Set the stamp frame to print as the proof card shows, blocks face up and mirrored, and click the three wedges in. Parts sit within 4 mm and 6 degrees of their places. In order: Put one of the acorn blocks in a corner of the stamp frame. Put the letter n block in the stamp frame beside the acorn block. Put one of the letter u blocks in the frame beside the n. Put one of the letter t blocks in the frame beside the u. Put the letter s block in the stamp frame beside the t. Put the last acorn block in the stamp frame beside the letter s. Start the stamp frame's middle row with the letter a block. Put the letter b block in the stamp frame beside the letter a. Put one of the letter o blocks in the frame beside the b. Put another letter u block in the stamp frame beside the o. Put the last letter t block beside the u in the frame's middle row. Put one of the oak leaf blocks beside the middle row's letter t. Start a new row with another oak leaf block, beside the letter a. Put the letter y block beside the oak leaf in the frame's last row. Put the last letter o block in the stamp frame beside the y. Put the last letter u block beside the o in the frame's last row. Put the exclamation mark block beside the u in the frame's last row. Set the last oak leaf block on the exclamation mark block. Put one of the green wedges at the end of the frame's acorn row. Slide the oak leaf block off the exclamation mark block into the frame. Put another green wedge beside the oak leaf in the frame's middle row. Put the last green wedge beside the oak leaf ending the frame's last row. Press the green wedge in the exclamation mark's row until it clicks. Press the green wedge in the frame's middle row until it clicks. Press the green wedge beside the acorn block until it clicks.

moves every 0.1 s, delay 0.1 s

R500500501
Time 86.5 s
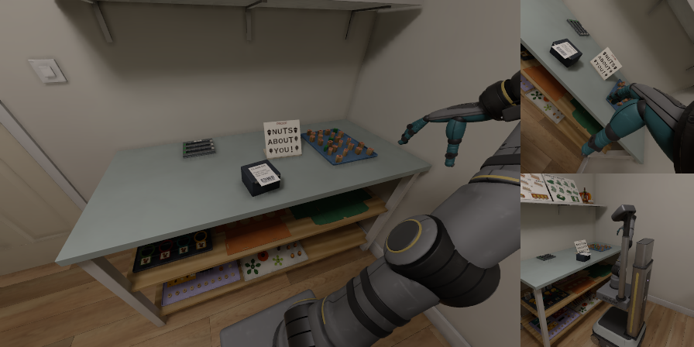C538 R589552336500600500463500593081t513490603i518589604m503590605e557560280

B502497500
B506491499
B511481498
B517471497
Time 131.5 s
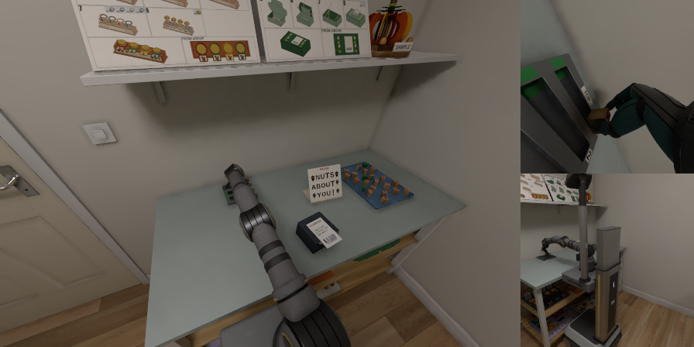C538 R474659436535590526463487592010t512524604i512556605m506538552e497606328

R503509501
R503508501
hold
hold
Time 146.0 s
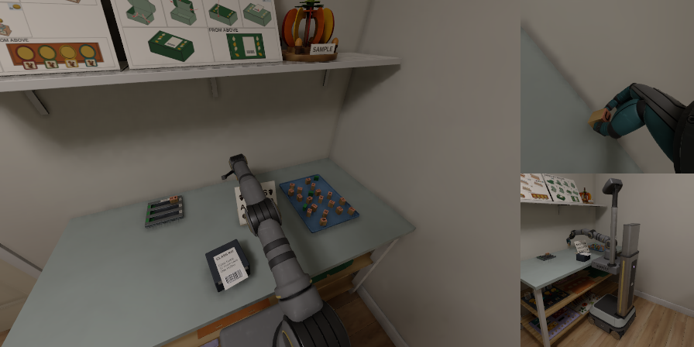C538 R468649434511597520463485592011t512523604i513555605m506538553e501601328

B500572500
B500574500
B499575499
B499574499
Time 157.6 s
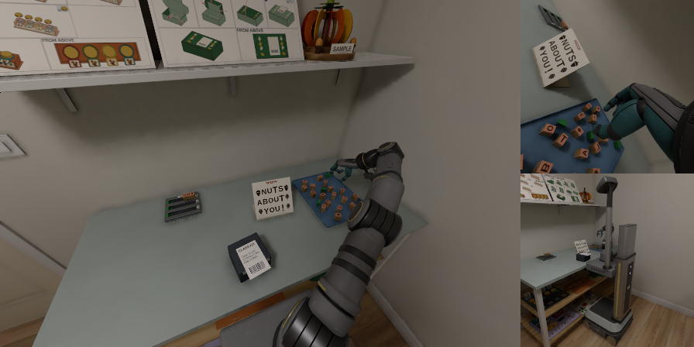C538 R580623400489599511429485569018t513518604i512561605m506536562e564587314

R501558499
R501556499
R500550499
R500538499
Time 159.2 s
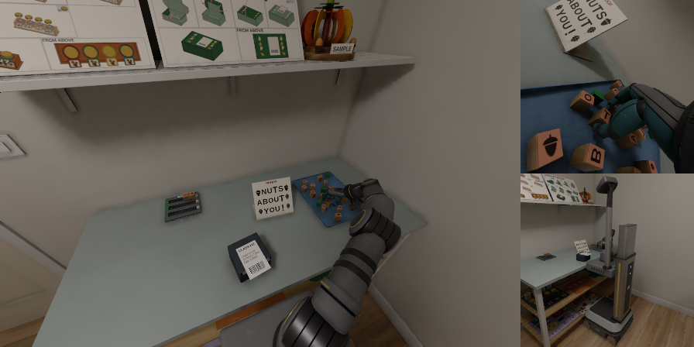C538 R580663401489599511430485570016t513520604i513559605m506536562e568597315

Rt500503500i500496500
Rt500503500i500496500
Ri500497499
Rt500506498i501494498m500500498
R500499500t501509498i502492498m500500497
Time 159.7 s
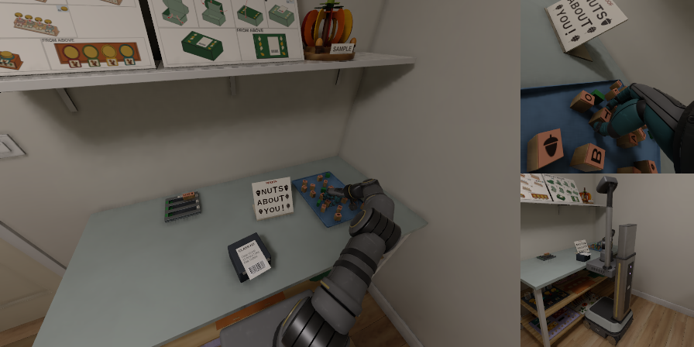C538 R580663401489599511430485570012t513522605i512556605m506536562e568596315

R500493500
R500485500t501509498i501492498m500500497
R500473500i501491498m500500497
R498466500
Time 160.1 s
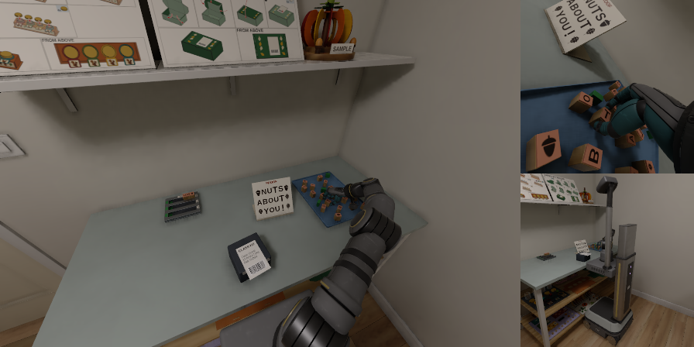C538 R580662401489599511430485570010t513523604i513556605m506536559e568595315

R493466502
R486469503500501500500m500500497
R473467507500503500500
R461460510500504500500
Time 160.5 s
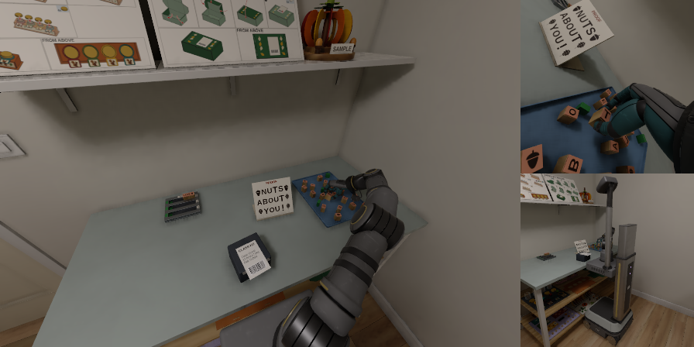C538 R578650401489599511430485570010t513523604i513556605m506536556e566590314

R450456512500504500500
R445454513500505500500m500501499
R442455514500505500500
R440455514500506500500
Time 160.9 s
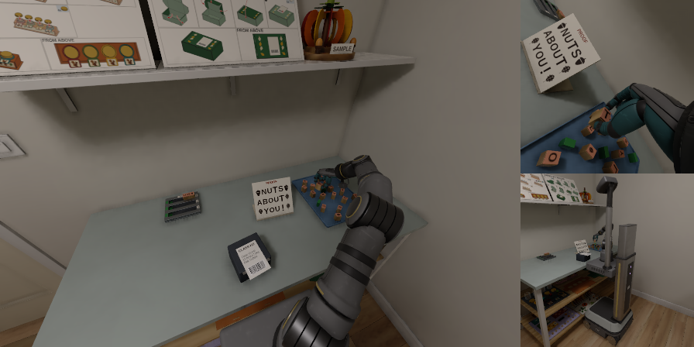C538 R566638404490599511433485573010t513523604i513556605m506536554e558578311

R439458515500506500500
R438461515500506500500
R435469516500506500500
R431480517500506501500
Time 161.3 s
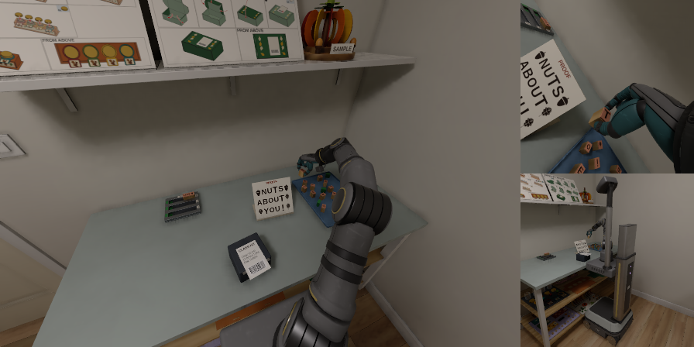C538 R542621409491599512439485578011t513523604i513556605m506537553e547569310

R429495517500507500500
R429507518500507500500
R430519517500507500500
R432526517500506500500
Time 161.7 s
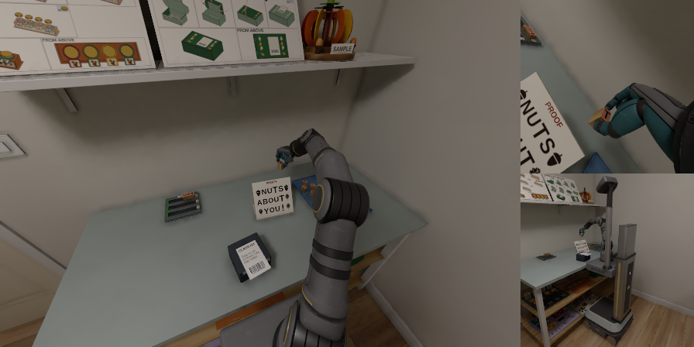C538 R521616414492599512445485582011t513523604i513556605m506537553e536567311

R433531516500506500500
R434533516500506500500
R434534516500507500500
R435533516501507500500
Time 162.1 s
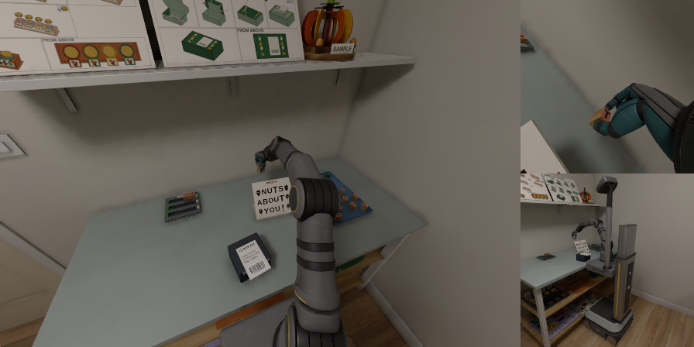C538 R495627421493599512452486586011t513523604i513556605m506537553e525572317

R435533516501507500500
R436533516501506500500
R441532515500506500500
R449529513500505500500
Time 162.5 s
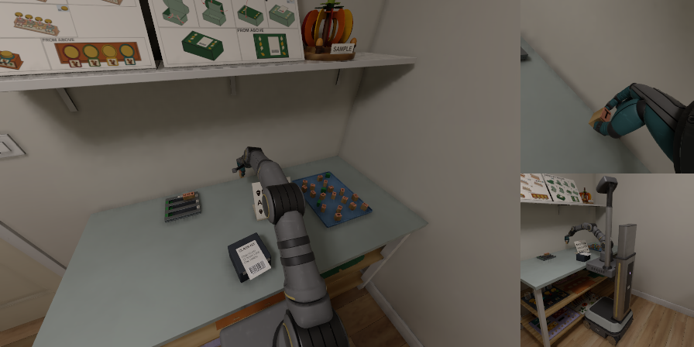C538 R475637425494599513458486590011t513523604i513556605m506537553e511582324

R462524509500504500500
R474518506
R486510504
hold
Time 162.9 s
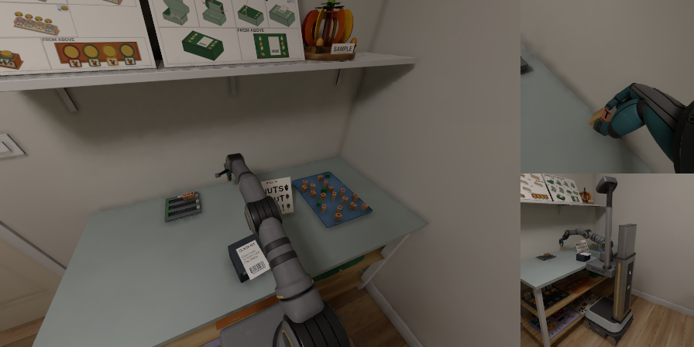C538 R457648429495599513463486592011t513523604i513556605m506537553e501599328

hold
hold
R501499500
hold
Rt502509498
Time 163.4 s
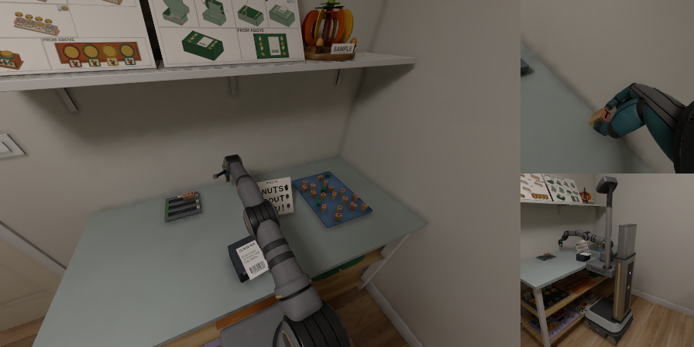C538 R455649430495599513464486592011t513523604i513556605m506537553e500603328

R501499500500501500500
hold
B500503500
B500512500
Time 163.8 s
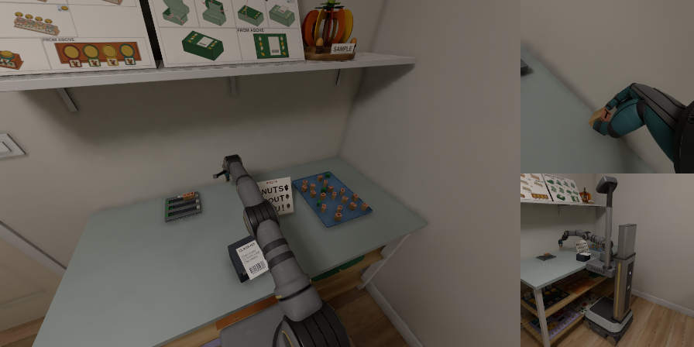C538 R455649430495599513464486592011t514523604i513555605m506537553e500602328

B500526500
R498500499 B500540500
B499551501
B499559501
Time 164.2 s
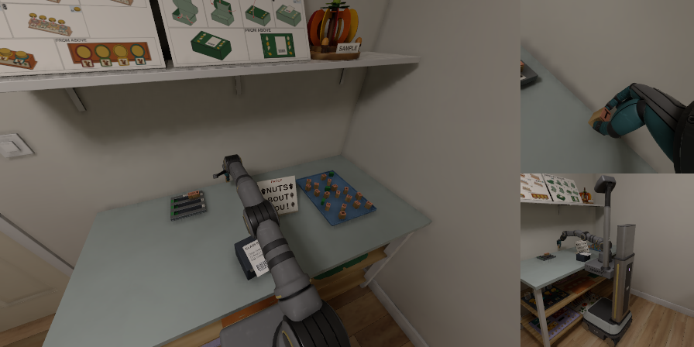C538 R455649430495599513464486592011t514523604i513555605m506537553e499602328

B499565501
B500568500
B500566500
B500562500
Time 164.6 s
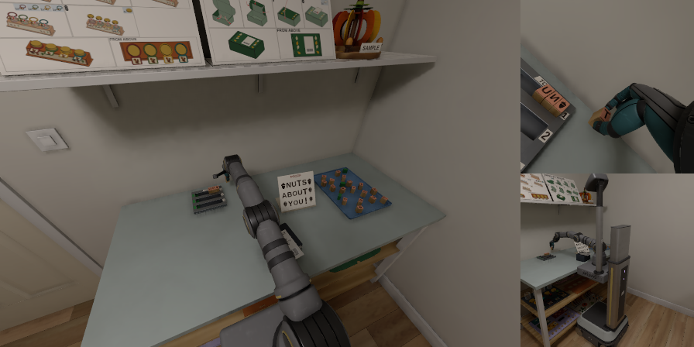C538 R455649430495599513464486592011t514523604i513555605m506537553e500602328

B499554501
B499544501
B500531500
B500518500
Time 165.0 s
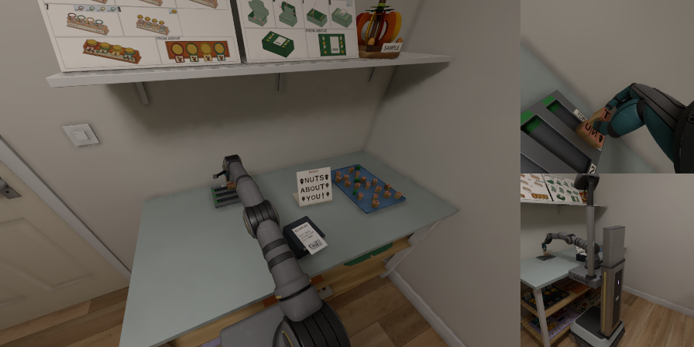C538 R455649430495599513464486592011t514523604i513555605m506537553e500602329

hold
hold
hold
hold
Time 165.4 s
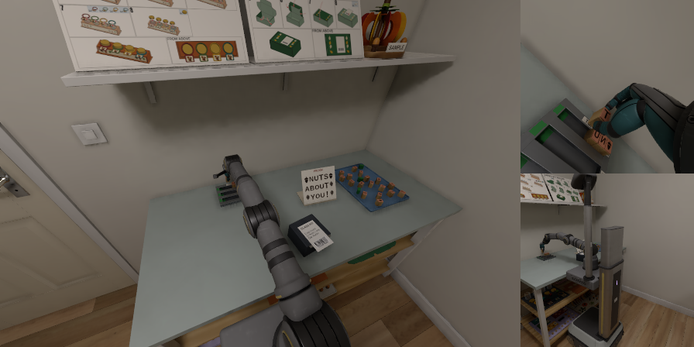C538 R455649430495599513464486592011t514523604i513555605m506537553e500602328

hold
hold
hold
R504504500
R506509500499501500500
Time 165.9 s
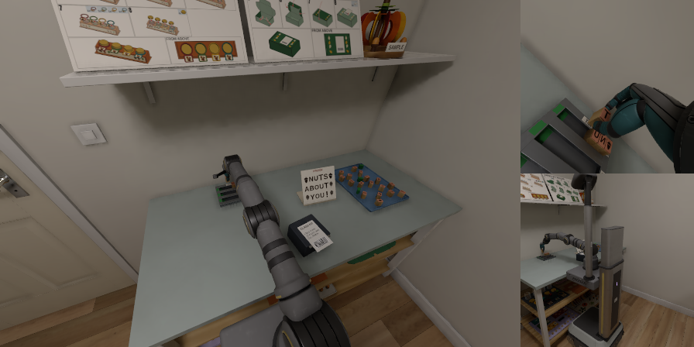C538 R455649430495599513464486592011t514523604i513555605m506537553e500602328

R506509500
R504505500
hold
hold
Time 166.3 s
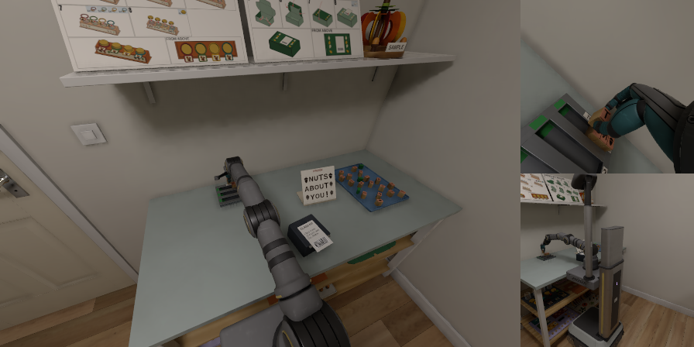C538 R457652430495599512465487593011t514523604i513555605m506537553e500602328

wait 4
R501499500
hold
Rt500509498
hold
hold
R501508500501499499500
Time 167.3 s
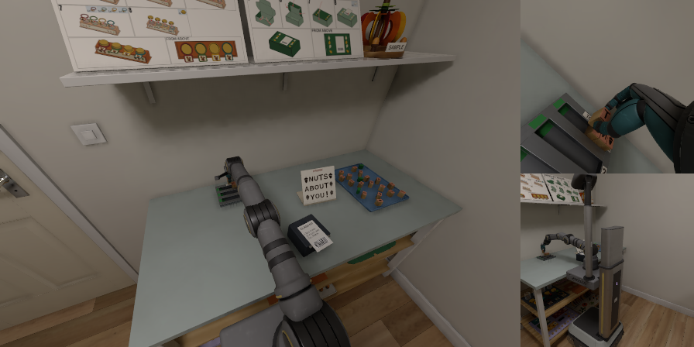C538 R457651430495599512465487593011t514523604i513555605m506537553e500602328

R501516501501497498500
R501520501
R501516501
R501511500
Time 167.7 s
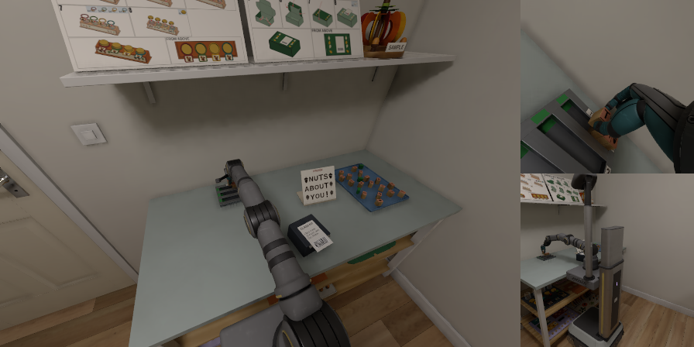C538 R457656430497599513463487592011t513523604i513555605m506537553e500604329

R501508500
R501508500
R501509500
R502509500
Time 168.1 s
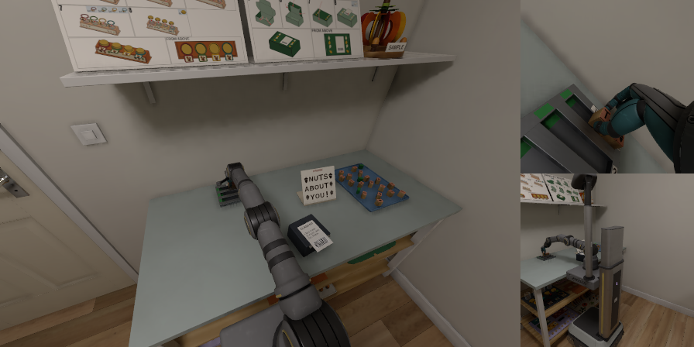C538 R457659430497599513462487592011t513523604i513555605m506537553e500605329

R502508501
hold
R502502500
hold
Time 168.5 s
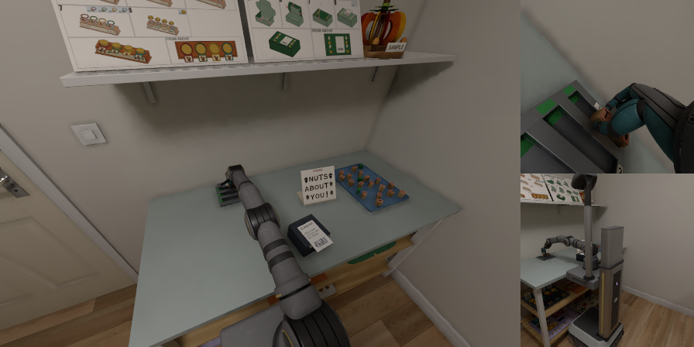C538 R458662430496599513462487592011t514523604i513556605m506537553e500607329

hold
hold
Rt500506498i501493498
Rt500502500i500498500
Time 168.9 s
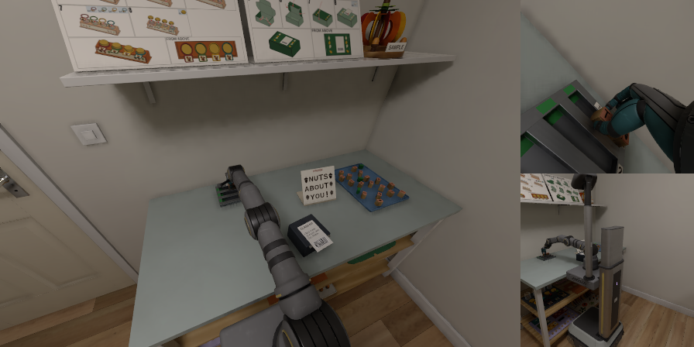C538 R458662430496599513462487592010t514524604i513556605m506537553e500606329

Rt500499500i500501500
Rt500498500i500501500
Rt500497500i500501500
Ri500502500
Rt499496501
